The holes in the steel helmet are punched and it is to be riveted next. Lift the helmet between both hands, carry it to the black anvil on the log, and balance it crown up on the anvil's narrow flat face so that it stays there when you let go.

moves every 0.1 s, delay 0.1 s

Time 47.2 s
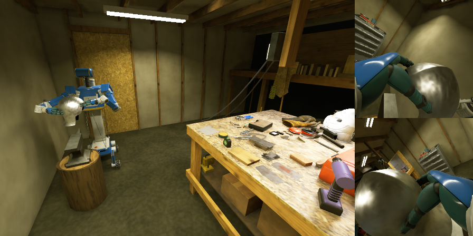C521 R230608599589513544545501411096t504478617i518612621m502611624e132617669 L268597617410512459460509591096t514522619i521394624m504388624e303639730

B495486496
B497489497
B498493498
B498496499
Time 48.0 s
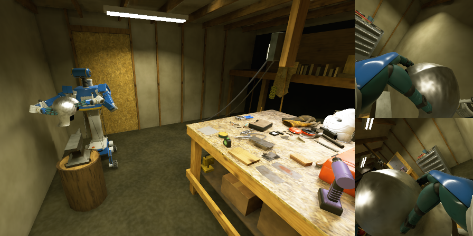C521 R220609598589513543543501410096t504478617i518612621m502611624e123617669 L258597616409512460461509592096t514522619i521394624m504388624e294639729

hold
hold
hold
hold
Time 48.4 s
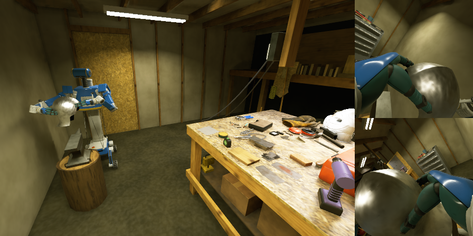C521 R220609598589513543543501410096t504478617i518612621m502611624e123617669 L258597616409512460461509592096t514522619i521394624m504388624e294639729

hold
R508493509e507504498 L491502502e495503496
R508499509e507510498 L490508502e495509496
R508507509e506517498 L490516501e496516496
R508513509e506522498 L491522501e496521496
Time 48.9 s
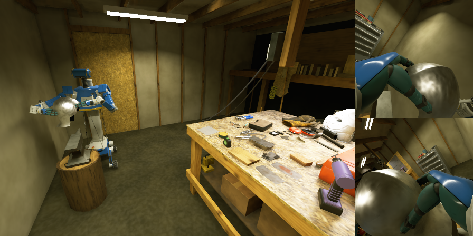C521 R220610599589513543543501410096t504478617i518612621m502611624e123619670 L258599616409512460461509592096t514522619i521394624m504388624e294641729

R509518509e507525498 L491528501e495525497
R509517509e507525498 L491527501e494525498
R509514509e507523498 L491524502e495523497
R508509510e507521497 L491520502e495521496
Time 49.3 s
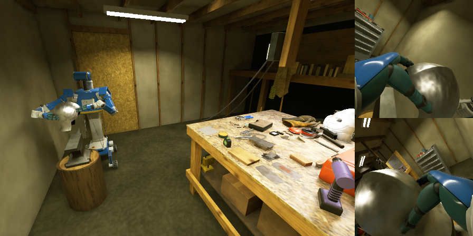C521 R220622598589513543543501410096t504478617i518612621m502611624e123628670 L258610616409512460461508592096t514522619i521394624m504388624e294651729

R508510510e507521498 L491520502e496521496
R508510509e507521498 L491520501e495520496
R509510509e507520497 L491519501e496519496
R509509509e507520497 L491519501e496520496
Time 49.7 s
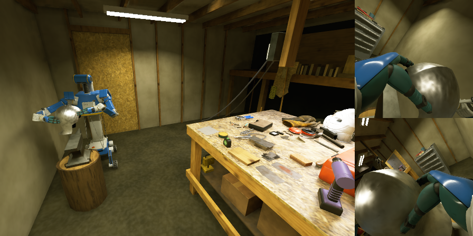C521 R220629599589513543543501410096t504478617i518612621m502611624e123637670 L258618616409512461461509592096t514522619i521394624m504388624e294659729

R509510509e506521497 L491520502e496521496
R508511509e506522498 L491521502e495522496
R508511509e506521498 L490521501e495521496
R508509509e506520498 L490519501e495520496
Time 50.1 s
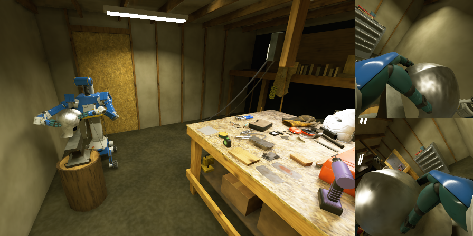C521 R220639599589513543543501410096t504478617i518612621m502611624e123645670 L258628616409512460461508592096t514522619i521394624m504388624e294668729

R508506509e506518497 L491515501e496518495
R509499509e506513497 L491509502e497513494
hold
hold
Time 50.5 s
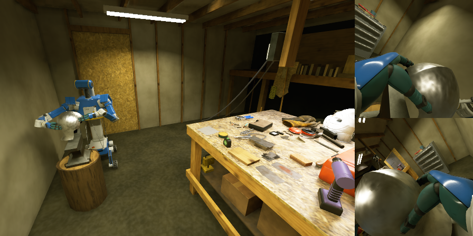C521 R220645598589513543543501410096t504478617i518612621m502611624e123653670 L258634616409512460461508592096t514522619i521394624m504388624e294675729

hold
hold
hold
R515491501500497500500 L498503493500501501500
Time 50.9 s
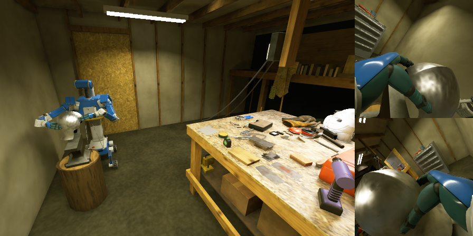C521 R220645599589513543543501410096t504478617i518612621m502611624e123653669 L258633616409512460461509592096t514522619i521394624m504388624e294676729

R522492492501497502500 L505505485501500503500
R531493483502496503500 L514508477502500505500
R535495480502496504500 L517510475502499507500
R530498486501496503500 L512513480
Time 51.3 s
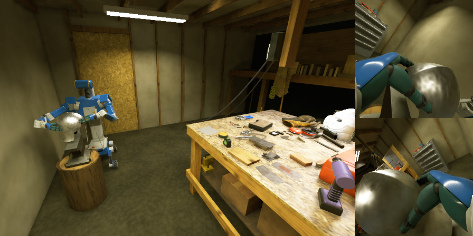C521 R226646591588516545545505411096t504478617i518612622m502611624e132650666 L264636610409509459460505591096t514522619i521394624m504388624e293674726

R521501497500497502500 L502514489501500503500
R512503506 L494513497
R509503509 L490511500
R508503509 L489511501
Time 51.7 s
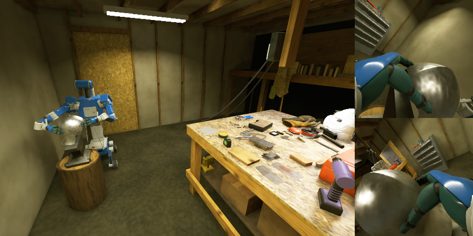C521 R230650587586519546546507411096t504478617i518612621m502611624e147646664 L269642605409506458458503591096t514522619i521394624m504388624e291673724

R509502509 L490510501
R509501509 L490508500
L490507499
hold
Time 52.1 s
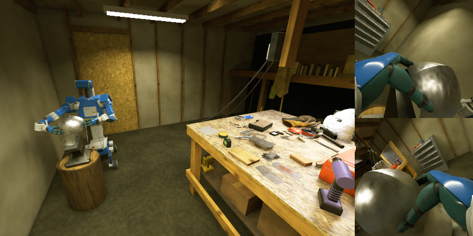C521 R230652587586519547546506412096t509478618i520612622m504611624e148648664 L269644606409505458458504591096t518522619i523393624m505388624e290674725

hold
R504498504t503509504i500494502m500496501 L496506500501500500500t498491504i499503501m499505501
R499498500500501500500t500501500i500499500m500499500 L502506501501499500500t500499500i499500500m500501500
R493498496500503500500t499500500i500499500m500499500 L508506503502498500500t499500500i499500500m499500500
